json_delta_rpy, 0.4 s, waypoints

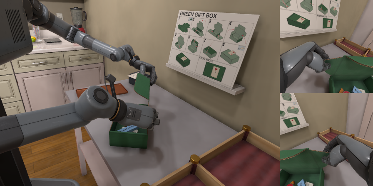R 603 -101 184, 26 67 -69, 94 -33 4, 10, tips 17 33 123, 25 60 124, 6 58 125, -13 40 67. L 627 218 185, 16 -69 -70, -98 -19 -4, 4, tips 17 -35 124, 24 -54 125, 6 -56 125, -13 -40 66. Base. Camera 559 -601 529, 2 89 -45, 100 0 4

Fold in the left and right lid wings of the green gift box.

{"right": {"position": {"x": -0.1, "y": 0.1, "z": 0.0}, "grip": 0.00, "thumb": {"thumb_x": 0.0, "thumb_y": 3.1, "thumb_z": 0.1}, "index": {"index_x": -0.2, "index_y": -7.4, "index_z": 0.1}, "middle": {"middle_x": 0.0, "middle_y": -5.1, "middle_z": -0.2}, "ring": {"ring_x": -0.4, "ring_y": -0.1, "ring_z": -0.4}}, "left": {"position": {"x": -0.1, "y": 0.0, "z": 0.0}, "grip": 0.00, "thumb": {"thumb_x": 1.4, "thumb_y": -14.7, "thumb_z": -4.6}, "index": {"index_x": -0.7, "index_y": 8.4, "index_z": -3.0}, "middle": {"middle_x": 0.0, "middle_y": 8.8, "middle_z": -3.8}, "ring": {"ring_x": 0.0, "ring_y": 0.0, "ring_z": -2.0}}}
